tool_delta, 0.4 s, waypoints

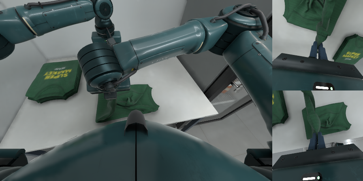R -86 298 237, -12 88 45, 98 5 17, 6. L -123 296 427, -5 100 7, -98 -4 -17, 7. Base. Head 0 52. Camera 1351, 0 79 62, 100 0 0

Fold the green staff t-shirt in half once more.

R500460503503501495501 L499549502499500495499 B499479474 E500500
